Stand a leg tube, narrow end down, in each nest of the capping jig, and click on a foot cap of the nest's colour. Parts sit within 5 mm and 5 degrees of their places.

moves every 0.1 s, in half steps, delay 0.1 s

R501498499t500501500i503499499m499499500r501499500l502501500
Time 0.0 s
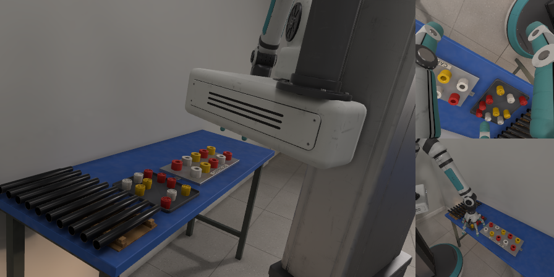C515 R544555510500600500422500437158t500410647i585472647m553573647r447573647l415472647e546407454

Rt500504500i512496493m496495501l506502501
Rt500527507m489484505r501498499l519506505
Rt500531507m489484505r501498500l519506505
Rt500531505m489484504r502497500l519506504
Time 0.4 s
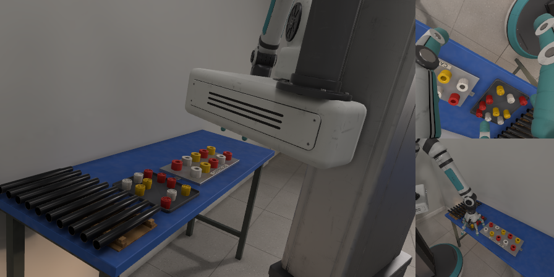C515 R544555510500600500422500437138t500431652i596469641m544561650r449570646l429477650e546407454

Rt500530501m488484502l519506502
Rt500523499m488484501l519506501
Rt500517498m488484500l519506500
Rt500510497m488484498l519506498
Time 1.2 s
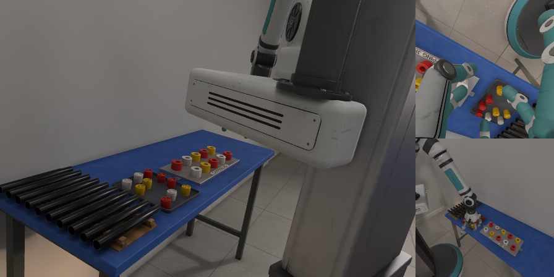C515 R544555510500600500422500437079t500472647i597468640m518525649r450568647l471491649e546407454

hold
Rm499499499
hold
R501498496
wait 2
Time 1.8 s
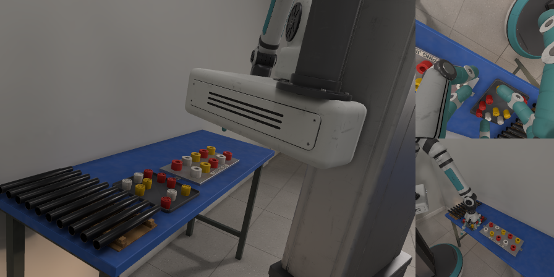C515 R544555510500600500422500437076t500473647i597468640m516521647r450568647l474491647e546407453

hold
B498498505
B494494517
R503496497 B489487533
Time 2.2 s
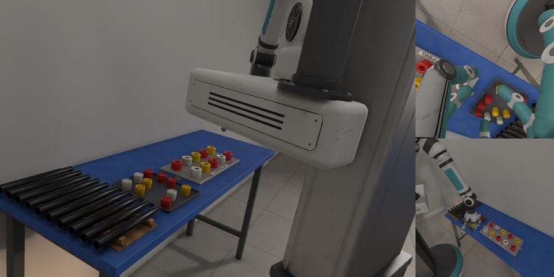C515 R542555509500600500424500435076t500473647i597468640m516521647r450568647l474491647e546407453

B484481548
B480477559
B478475565
B478474567
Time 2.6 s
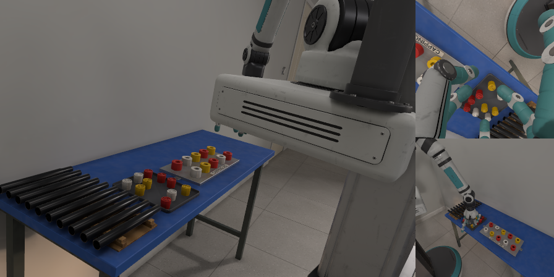C515 R534554505500600500436500423076t500473647i597468640m516521647r450568647l474491647e548407450

B480476563
B482479555
B486483544
B491489530
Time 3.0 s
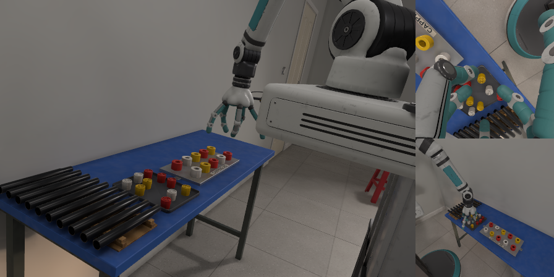C515 R527554499500600500450500413076t500473647i597468640m516521647r450568647l474491647e550407447

B496496513
hold
hold
hold
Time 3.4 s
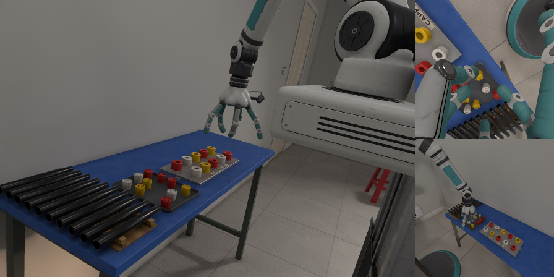C515 R525554498500600500452500412076t500473647i597468640m516521647r450568647l474491647e550407447

hold
hold
R495490488499508501500
R486480474497518503500
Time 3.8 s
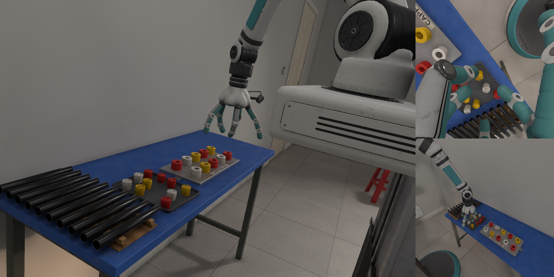C515 R525554497500600499450499414076t500473647i597468640m516521647r450568647l474491647e550406446

R477470463497526506500
R474464457496532507500
R474462455495534509500
R472464453493534507500
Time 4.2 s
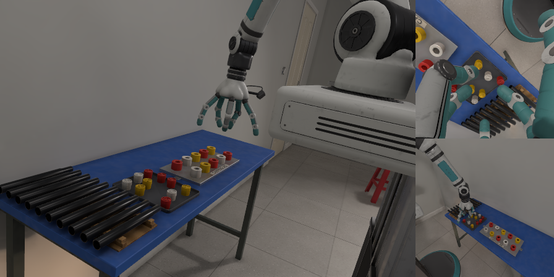C515 R520547490495600498434495425076t500473647i597468640m516521647r450568647l474491647e550403440

R472464453493534507500
R472464453495534509500
R474464455496534507500
R474464455495534506500
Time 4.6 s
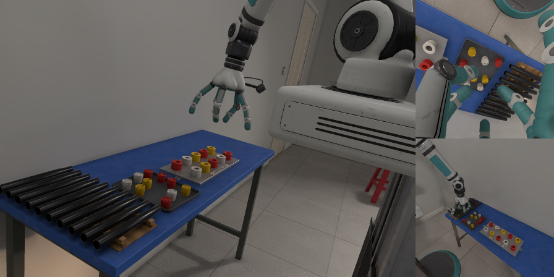C515 R512539478488599496415488448076t500473647i597468640m516521647r450568647l474491647e553396428

R472464456493534507500
R472464456495534509500
R474464455495532509500
R474464455493532507500
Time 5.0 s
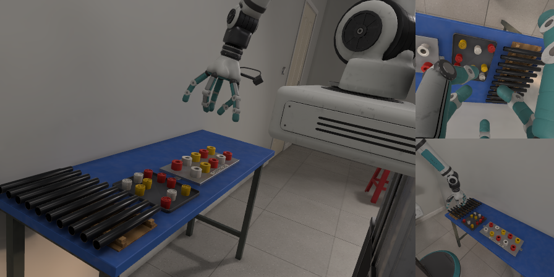C515 R505531468481598497406481473076t500473647i597468640m516521647r450568647l474491647e557392418

R474464455493534507500
R471464455495534509500
R472464456495534509500
R472464456493534507500
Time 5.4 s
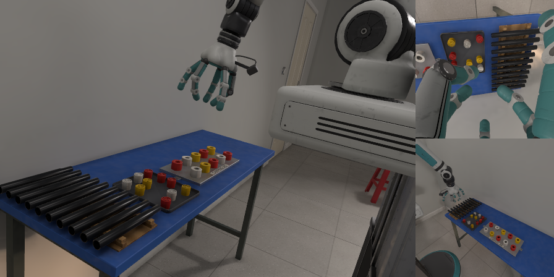C515 R499524460476597498403476496076t500473647i597468640m516521647r450568647l474491647e561389410

R472464456493534507500
R474464455495532506500
R474464455495532506500
R472464456495534509500
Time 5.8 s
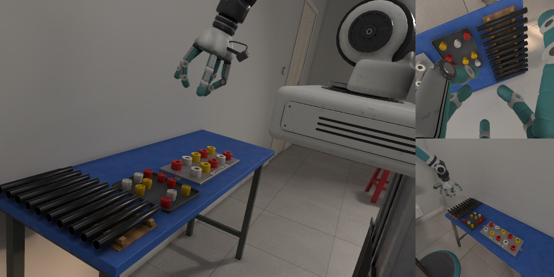C515 R492515448471596502408471525076t500473647i597468640m516521647r450568647l474491647e570388399

R472464456495534509500
R472464456493534507500
R472464456493534507500
R472464456495534509500
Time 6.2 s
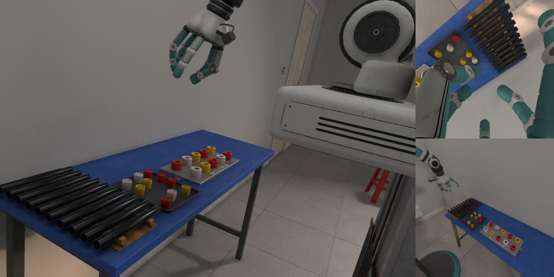C515 R485507438466594507419467549076t500473647i597468640m516521647r450568647l474491647e578388394

R471464455495534509500
R471464455493534507500
R471464458493534507500
R471464458493536507500
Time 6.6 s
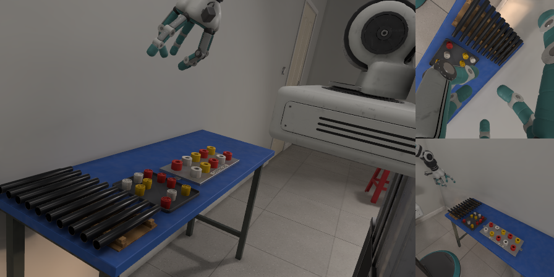C515 R478499428463592513437465569076t500473647i597468640m516521647r450568647l474491647e584388393

R472464456493536507500
R471464458495534509500
R477472466496528507500
R483478474496520504500
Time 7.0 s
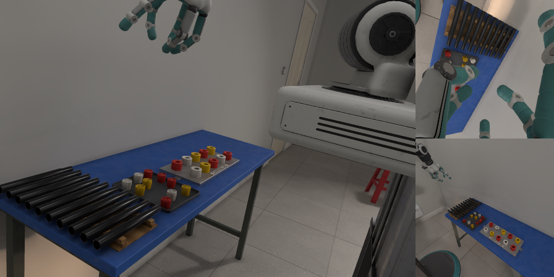C515 R473493420463591519456465583076t500473647i597468640m516521647r450568647l474491647e585388394

R492488488497510503500
hold
hold
hold
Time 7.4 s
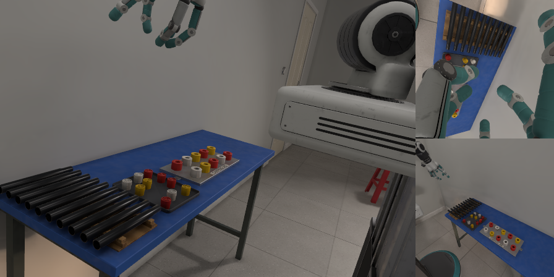C515 R471491417462590520462465586076t500473647i597468640m516521647r450568647l474491647e585388395

hold
hold
R502500504
hold
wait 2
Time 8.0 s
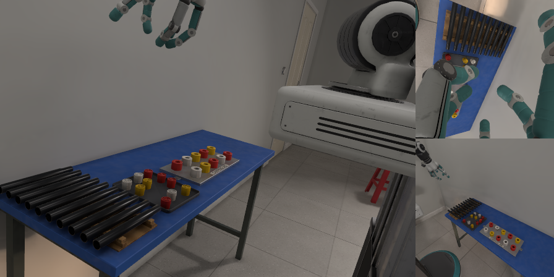C515 R471491418462590520462465586076t500473647i597468640m516521647r450568647l474491647e585388395

R503502503
R503508503e500510500
R501518501e500522500
R501528501e500532500
R500538503e497538500
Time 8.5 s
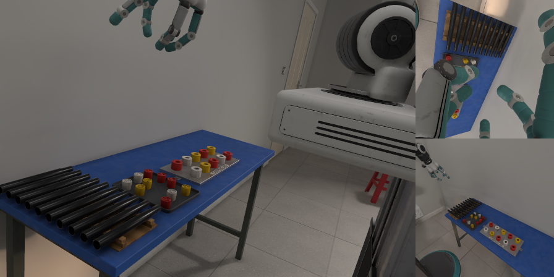C515 R471494417462590520462465586076t500473647i597468640m516521647r450568647l474491647e585392395

R500548503e494540500
R501548501e494540500
R503542503e499540499
R503538503e500540500
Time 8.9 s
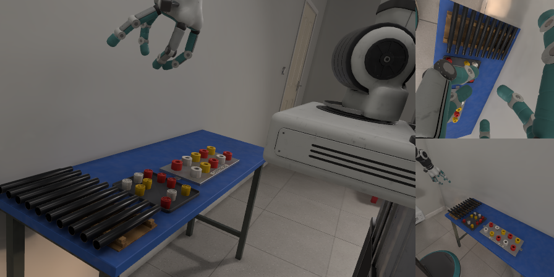C515 R471503418462590520462465586076t500473647i597468640m516521647r450568647l474491647e584399395

R504538501e500540500
R503536500e500540500
R501538501e500540500
R500540503e497540500
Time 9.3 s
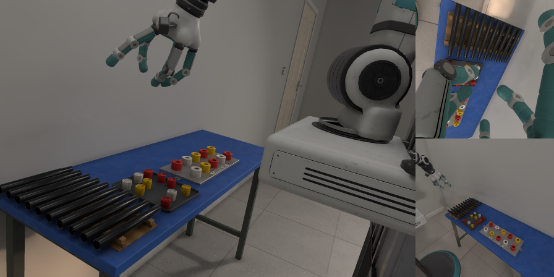C515 R471513417462590520462465586076t500473647i597468640m516521647r450568647l474491647e584410395

R503538503e500540500
R503538503e500540500
R503536503e500540500
R501538501e500540500
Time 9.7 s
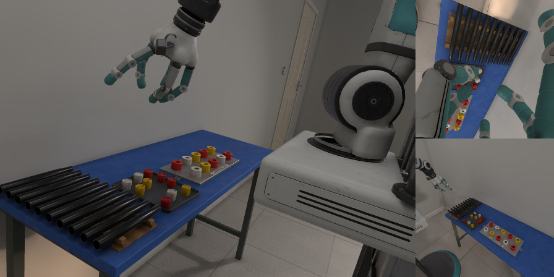C515 R471522418462590520462465586076t500473647i597468640m516521647r450568647l474491647e584419395

R501538501e500540500
R501538501e500540500
R501538501e500540500
R501538501e500540500
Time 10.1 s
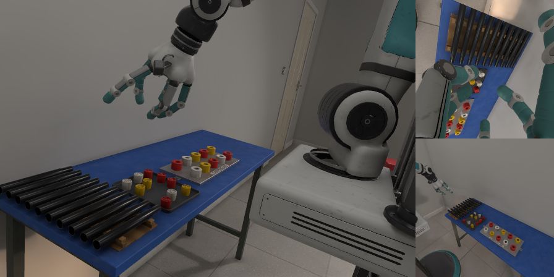C515 R471530418462590520462465586076t500473647i597468640m516521647r450568647l474491647e584426395

R501538501e500540500
R503538503e500540500
R503534503e503540500
R501526501e507540498
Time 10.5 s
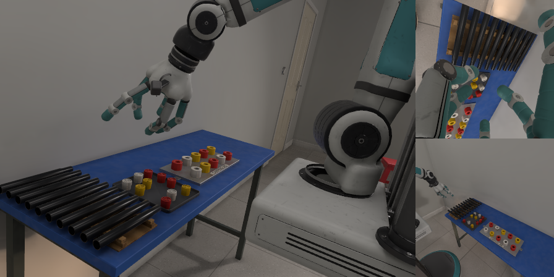C515 R471540418462590520462465586076t500473647i597468640m516521647r450568647l474491647e584437395

R501514501e506528500
R501504501
hold
hold
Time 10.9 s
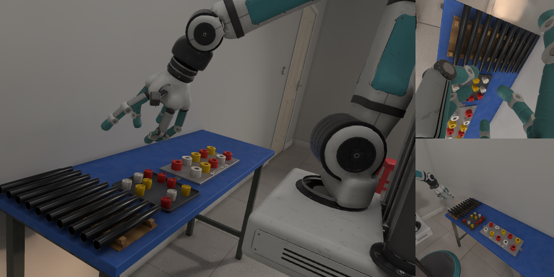C515 R471542418462590520462465586076t500473647i597468640m516521647r450568647l474491647e585440395

hold
hold
R501502501
R501510501e499512499
R501522501e500524500
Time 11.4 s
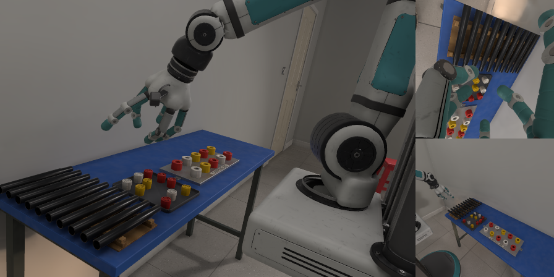C515 R471543418462590520462465586076t500473647i597468640m516521647r450568647l474491647e585440395

R501530501e500534500
R500538503e497538500
R500548503e494540500
R501550501e494540500
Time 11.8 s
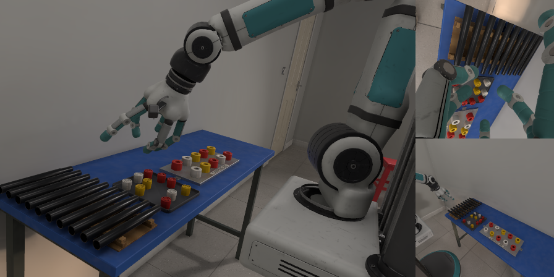C515 R471551418462590520462465586076t500473647i597468640m516521647r450568647l474491647e584449395

R501544501e497540500
R503540503e500540500
R503538503e500540500
R503536500e501540499
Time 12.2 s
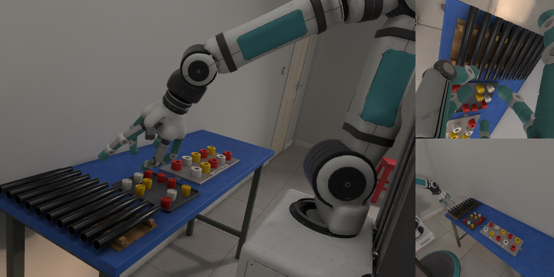C515 R471561418462590520462465586076t500473647i597468640m516521647r450568647l474491647e584458395

R501538501e500540500
R501538501e500540500
R501538501e500540500
R501540501e500540500
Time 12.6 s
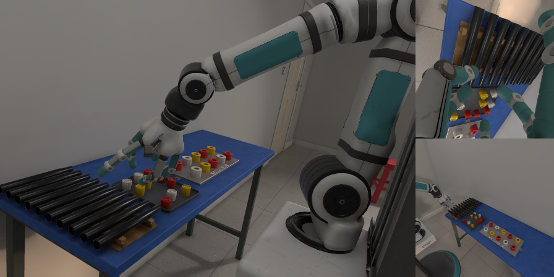C515 R471570418462590520462465586076t500473647i597468640m516521647r450568647l474491647e584467395

R501538501e500540500
R501538501e500540500
R501538501e500540500
R501540501e500540500
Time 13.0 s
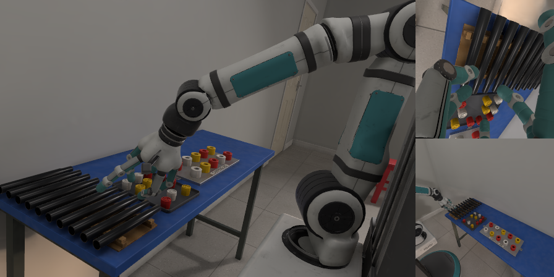C515 R471579418462590520462465586076t500473647i597468640m516521647r450568647l474491647e584476395

R501540501e500540500
R501538501e500540500
R501536501e501540499
R501536501e501540499
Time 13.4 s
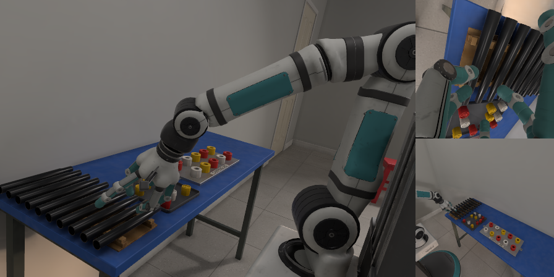C515 R471588418462590520462465586076t500473647i597468640m516521647r450568647l474491647e584485395

R501532501e503540500
R501524501e506538500
R501514501e504524498
hold
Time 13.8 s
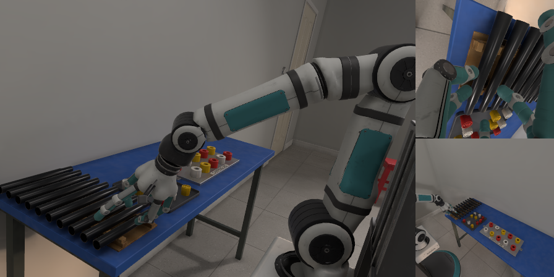C515 R471594418462590520462465586076t500473647i597468640m516521647r450568647l474491647e585491395

hold
hold
hold
R496518507497502500500
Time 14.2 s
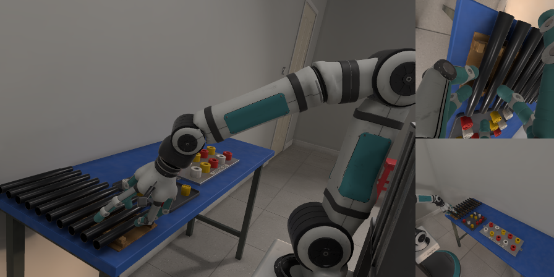C515 R471595418462590520462465586076t500473647i597468640m516521647r450568647l474491647e585492395

R491538513
R485546514
R485542511
R488534508
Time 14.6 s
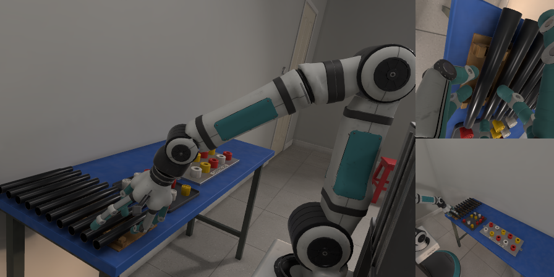C515 R468604420463591519463466586076t500473647i597468640m516521647r450568647l474491647e576491396

R492522506
R496510504
hold
hold
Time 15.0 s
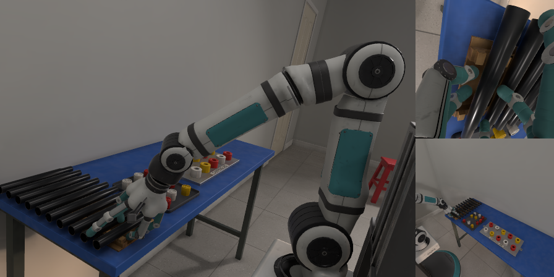C515 R466607421463591519463466586076t500473647i597468640m516521647r450568647l474491647e572491397

hold
Rt500509500m495493500l508503499
hold
hold
hold
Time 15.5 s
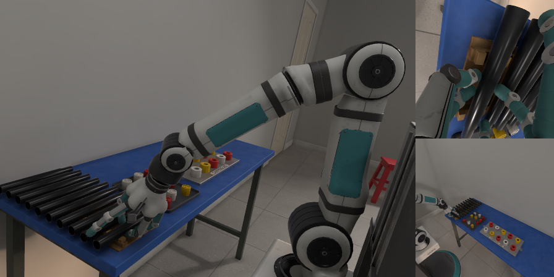C515 R466607421462591519463466586068t500480647i597468640m513517648r450568647l481494647e572491397

Rt500504499m496495498l503501500
Rt500505498m494492496l505502500
Rt500505498m492490495l506502500
Rt500505497m491488493l507502499
Rm490487492l507503497
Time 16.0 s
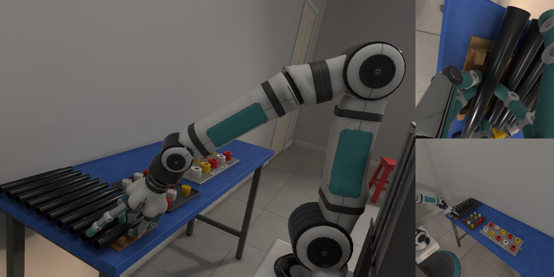C515 R466607421462591519463466586066t500482647i597468640m512517648r450568647l483494648e572491397

Rm490486491l506503495
hold
hold
R503474511497502500500
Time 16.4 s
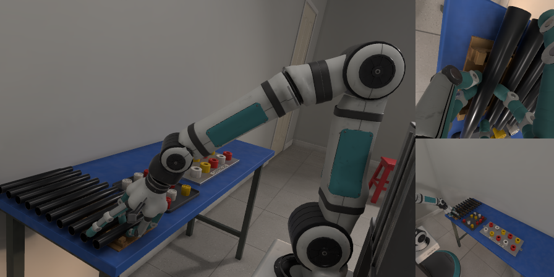C515 R466607421463591519463466586066t500482646i597468640m511517647r450568647l483493647e572491397

R508448524496506499500
R517436547490516499500
R522436571482524500500
R524442587480526501500
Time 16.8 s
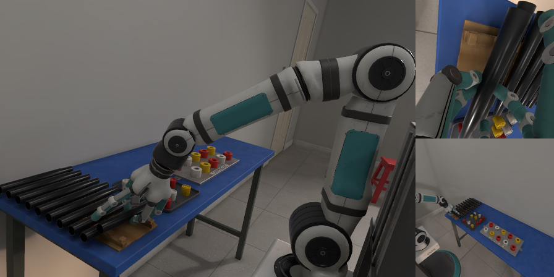C515 R469596428464592517470472591066t500482646i597468640m511517647r450568647l483493647e579492395

R527452592479526503500
R528460595479526503500
R529466596479526505500
R531470598481526507500
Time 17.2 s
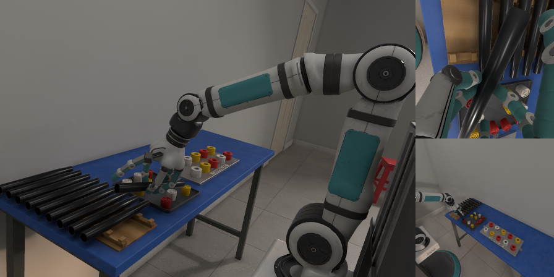C515 R475586448465593508489488599066t500482646i597468640m511517647r450568647l483493647e577491394

R532472599481524510500
R531474598482524511500
R531476598482524511500
R532478599482524514500
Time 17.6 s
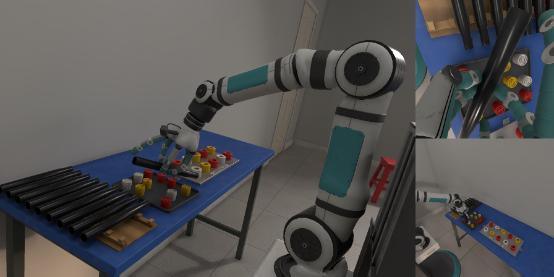C515 R481580470458591501509503600066t500482646i597468640m511517647r450568647l483493647e571491399

R532480599482524516500
R532482599484524518500
R532484599485524519500
R533484597487524521500
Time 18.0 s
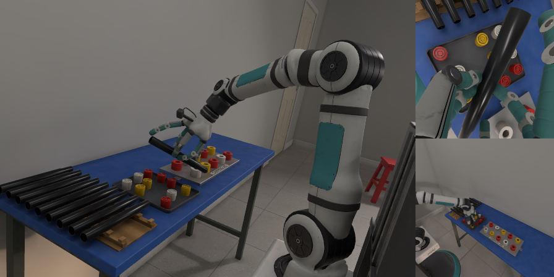C515 R488575492447584497525519595066t500482646i597468640m511517647r450568647l483493647e566493410

R533484597491524522500
R533486597493524523500
R531488598491524525500
R532488596493524526500
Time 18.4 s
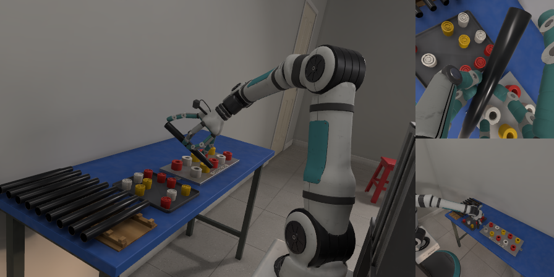C515 R495572514433574501537532587066t500482646i597468640m511517647r450568647l483493647e565496422

R532488596496526526500
R532490596499526526500
R530490595501526525500
R530492592503526527500
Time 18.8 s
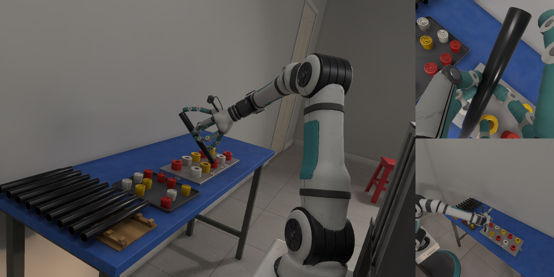C515 R501569536421560513545543578066t500482646i597468640m511517647r450568647l483493647e567500434

R530492592504526528500
R529494591506528527500
R529494588507528525500
R527494586508528524500
